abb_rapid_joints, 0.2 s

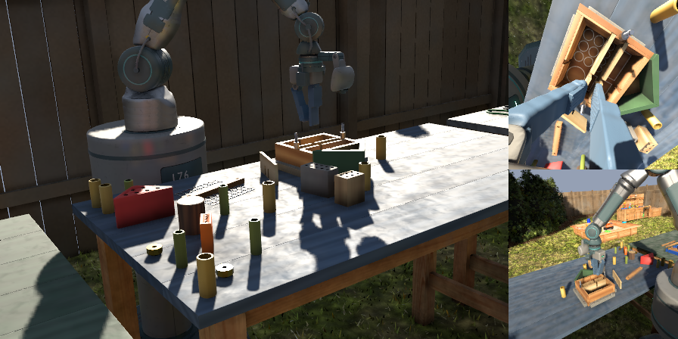R joints -33 24 118 -2 38 125, 423 254 892, 1 -1 -100, 100 -1 1, 12. Torso joints 126. Base. Camera 1367 -916 1191, -68 68 -28, 71 70 -5
MoveAbsJ [-33.4,23.6,117.6,-1.7,38.5,125.1], vmax, fine, tool0;
g_MoveTo 11.9;
Set_torso [125.8];
Set_base [0.0,0.0,0.0];

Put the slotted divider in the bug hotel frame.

MoveAbsJ [-28.8,20.9,120.6,-1.2,38.2,105.1], vmax, fine, tool0;
g_MoveTo 21.9;
Set_base [0.1,0.0,0.0];
